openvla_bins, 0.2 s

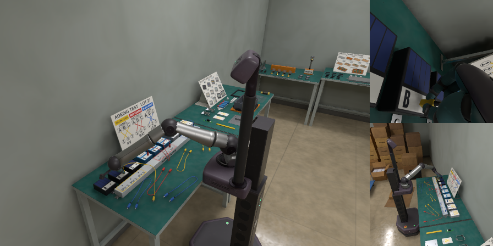R -386 305 1502, 32 63 71, -61 -44 66, 0, tips 15 40 123, 16 60 126, 7 45 63, -10 43 56, -22 42 51. Base. Camera 1040, 0 -88 -47

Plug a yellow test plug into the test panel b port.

128 128 128 128 128 128 0 128 128 128 128 128 128 128 128 128 128 128 128 128 128 128 128 128 128
